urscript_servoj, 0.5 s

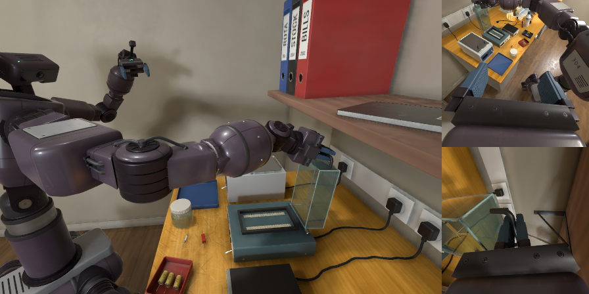R joints 25 86 -11 74 -152 40 -23, 660 -798 1069, 67 -64 -37, 25 -27 93, 8. L joints 79 36 -11 102 -65 88 -26, 554 37 1307, -27 -87 -42, -95 31 -4, 94. Torso joints 195. Camera 51 -942 1320, 68 63 -37, 66 -75 -5
servoj([0.4362, 1.5020, -0.1896, 1.2978, -2.6493, 0.7060, -0.3957]) # right
rq_move(233) # right
servoj([1.3865, 0.6224, -0.1879, 1.7795, -1.1356, 1.5355, -0.4458]) # left
rq_move(0) # left
set_torso([0.195])

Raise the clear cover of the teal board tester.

servoj([0.5310, 1.4224, -0.2272, 1.1869, -2.7475, 0.6419, -0.4240]) # right
rq_move(190) # right
servoj([1.3872, 0.6216, -0.1886, 1.7779, -1.1354, 1.5359, -0.4466]) # left
